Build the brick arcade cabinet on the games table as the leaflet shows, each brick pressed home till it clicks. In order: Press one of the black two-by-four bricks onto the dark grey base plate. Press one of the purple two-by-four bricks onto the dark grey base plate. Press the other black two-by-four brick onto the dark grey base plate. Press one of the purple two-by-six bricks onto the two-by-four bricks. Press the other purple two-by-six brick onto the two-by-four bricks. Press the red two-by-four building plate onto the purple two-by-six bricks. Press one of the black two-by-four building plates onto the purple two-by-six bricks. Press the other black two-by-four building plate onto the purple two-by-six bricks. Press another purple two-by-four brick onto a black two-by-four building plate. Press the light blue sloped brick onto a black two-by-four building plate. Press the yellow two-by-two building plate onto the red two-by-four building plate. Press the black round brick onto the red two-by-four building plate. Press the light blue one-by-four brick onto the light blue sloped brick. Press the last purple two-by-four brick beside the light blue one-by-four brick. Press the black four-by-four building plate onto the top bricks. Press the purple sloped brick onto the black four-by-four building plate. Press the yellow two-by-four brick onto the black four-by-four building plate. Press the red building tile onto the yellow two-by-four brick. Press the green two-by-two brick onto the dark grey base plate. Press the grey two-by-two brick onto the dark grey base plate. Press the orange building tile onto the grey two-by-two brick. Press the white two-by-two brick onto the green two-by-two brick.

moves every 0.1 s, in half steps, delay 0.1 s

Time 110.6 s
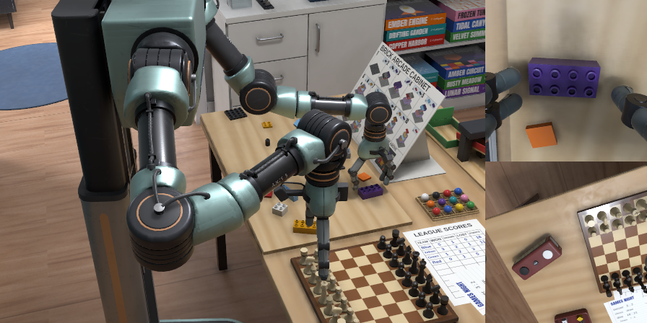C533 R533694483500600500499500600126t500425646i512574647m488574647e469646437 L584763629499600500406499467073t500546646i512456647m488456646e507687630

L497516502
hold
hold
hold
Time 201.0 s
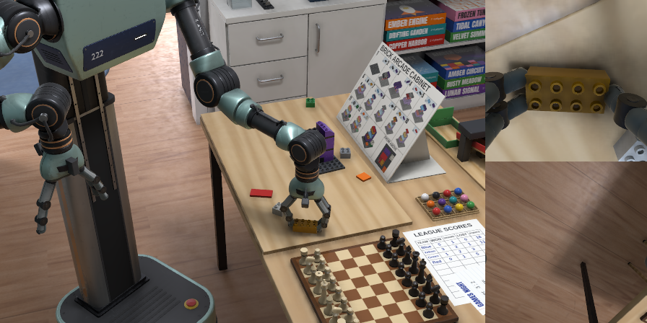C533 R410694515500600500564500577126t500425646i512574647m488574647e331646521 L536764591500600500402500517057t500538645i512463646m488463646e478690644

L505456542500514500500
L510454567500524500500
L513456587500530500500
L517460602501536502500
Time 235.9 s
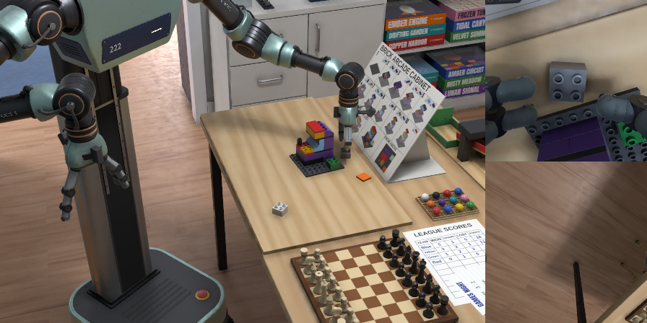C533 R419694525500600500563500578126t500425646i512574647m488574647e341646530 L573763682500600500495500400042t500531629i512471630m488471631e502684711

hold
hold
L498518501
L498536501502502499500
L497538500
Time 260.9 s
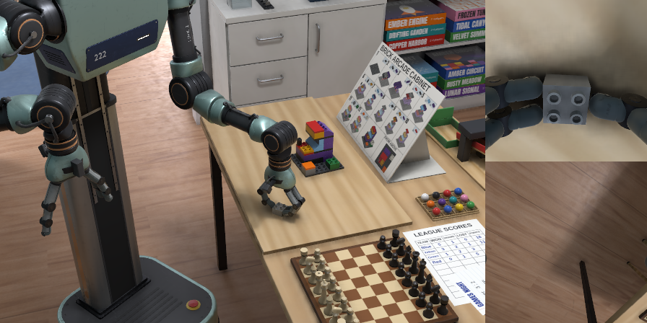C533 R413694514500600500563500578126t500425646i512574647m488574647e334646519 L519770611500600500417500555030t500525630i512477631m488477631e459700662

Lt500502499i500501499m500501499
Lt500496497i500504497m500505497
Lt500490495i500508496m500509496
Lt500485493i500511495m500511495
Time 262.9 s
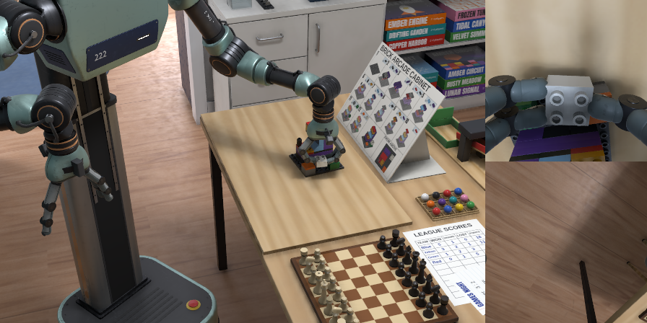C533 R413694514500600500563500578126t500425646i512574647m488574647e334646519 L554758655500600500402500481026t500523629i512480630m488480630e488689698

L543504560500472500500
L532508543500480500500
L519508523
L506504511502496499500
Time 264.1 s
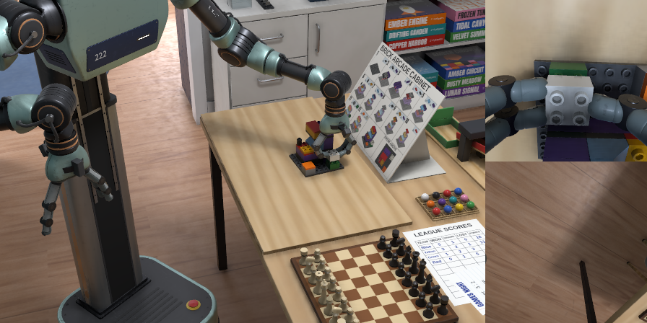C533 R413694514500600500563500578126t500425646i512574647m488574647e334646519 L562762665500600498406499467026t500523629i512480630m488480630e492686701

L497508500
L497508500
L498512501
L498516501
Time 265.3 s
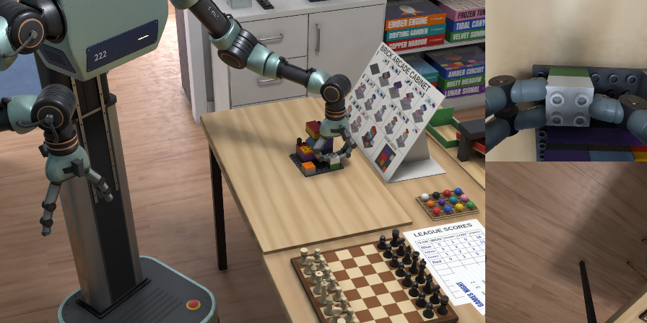C533 R413694514500600500563500578126t500425646i512574647m488574647e334646519 L562764665500600498406500467026t500524629i512481630m488481630e492686699

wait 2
L498498501t500493497i500506498m500506498
Lt500501500i500501500m500501500
L498496501t500502500i500499500m500499500
L498494501t500503500i500497500m500497500
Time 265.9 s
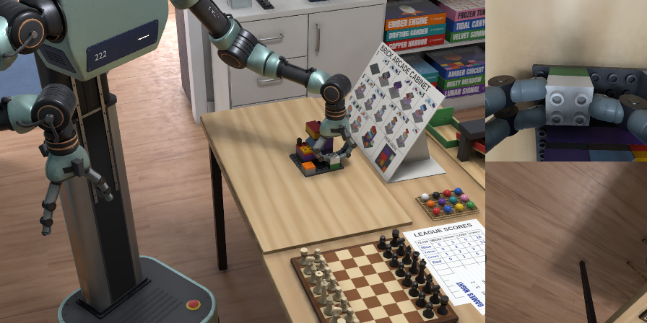C533 R413694514500600500563500578126t500425646i512574647m488574647e334646519 L562764665500600498406500467028t500525629i512480630m488480630e492686699

L498484501t500503500i500496500m500496500
L499472498t500507501i500491500m500491500
L499460483t500510506i500484509m500484509
L499452467t500513513i500486513m500486513
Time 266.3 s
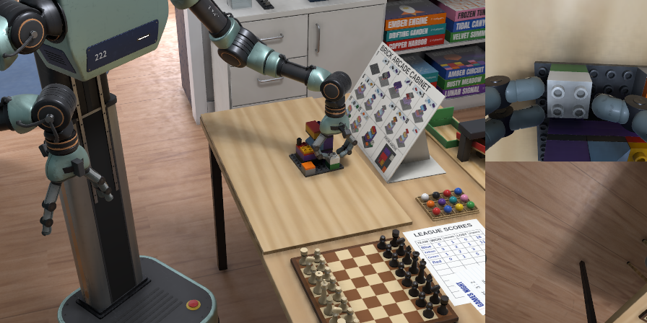C533 R413694514500600500563500578126t500425646i512574647m488574647e334646519 L562760664500600498406500467040t500530630i512473631m488473631e492685701

L500444449t500511513
L500440439i500495506m500496506
L501440438i500496503m500496503
L500450449t500503502
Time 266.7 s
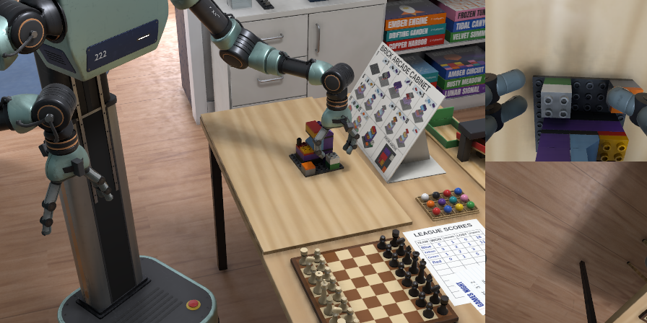C533 R413694514500600500563500578126t500425646i512574647m488574647e334646519 L562749653500600498406500467066t500543644i512460644m488460644e494686695

L499462460t500500499
L500472472t500500499
L499484486
hold
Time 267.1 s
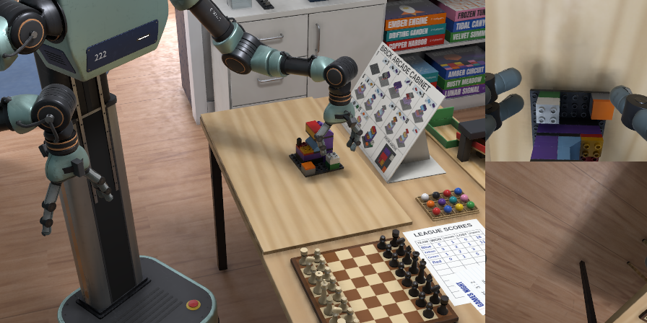C533 R413694514500600500563500578126t500425646i512574647m488574647e334646519 L562741645500600498406500467069t500544644i512457645m488458645e495687690

hold
L500500503
hold
hold
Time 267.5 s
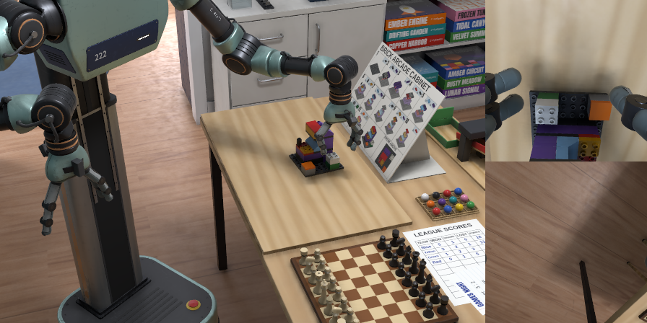C533 R413694514500600500563500578126t500425646i512574647m488574647e334646519 L562741645500600498406499467069t500544644i512457645m488458645e496687690

hold
hold
hold
hold
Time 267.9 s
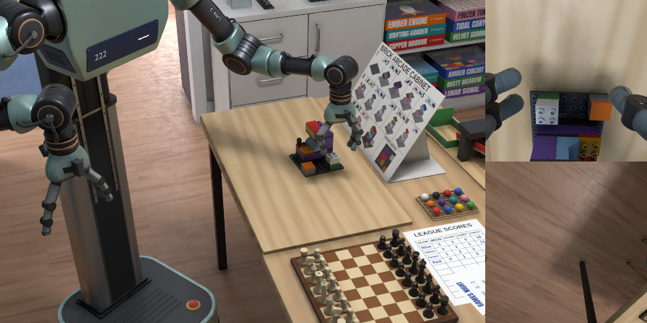C533 R413694514500600500563500578126t500425646i512574647m488574647e334646519 L562741645500600498406499467069t500544644i512457645m488458645e496687690

done
